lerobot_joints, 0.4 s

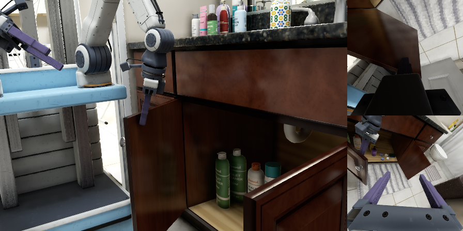R joints -4 -8 145 101 35 23, 639 -19 785, 59 62 -52, 81 -42 42, 80. L joints 14 27 122 7 48 43, 568 232 582, -26 -16 -95, 87 -47 -16, 0. Torso joints 370. Camera 1440 -153 797, -85 48 -21, 50 86 -5
{"right_j1.pos": -4.4, "right_j2.pos": -7.7, "right_j3.pos": 144.5, "right_j4.pos": 100.5, "right_j5.pos": 35.3, "right_j6.pos": 22.7, "right_grip.pos": 100, "left_j1.pos": 13.9, "left_j2.pos": 27.2, "left_j3.pos": 122.0, "left_j4.pos": 7.3, "left_j5.pos": 48.1, "left_j6.pos": 43.2, "left_grip.pos": 0, "t1.pos": 369.9}

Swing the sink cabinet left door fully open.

{"right_j1.pos": -4.4, "right_j2.pos": -7.7, "right_j3.pos": 144.6, "right_j4.pos": 100.5, "right_j5.pos": 35.3, "right_j6.pos": 22.7, "right_grip.pos": 100, "left_j1.pos": 2.8, "left_j2.pos": 26.3, "left_j3.pos": 133.4, "left_j4.pos": 4.9, "left_j5.pos": 52.2, "left_j6.pos": 61.5, "left_grip.pos": 0, "t1.pos": 369.9}
